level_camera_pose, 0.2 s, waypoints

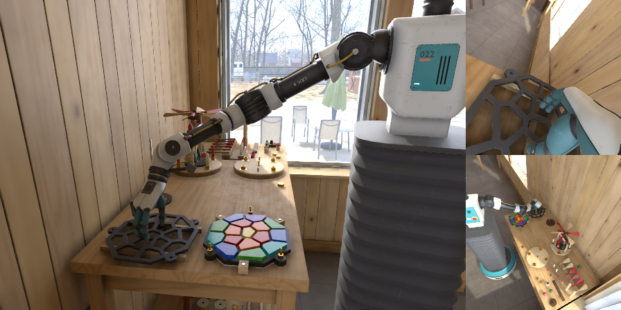R -233 446 745, 0 100 0, -40 0 -92, 65, tips 15 6 125, 23 86 125, 6 86 126, -10 40 66, -21 39 59. Base. Camera 489, 0 29 96, 100 0 0
R442612436500600500460500408065t500500500i500500500m500500500r500500500l500500500 B500500500

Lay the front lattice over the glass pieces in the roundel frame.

R442615436500600500460499408049t500505500i500489500m500488500r500501499
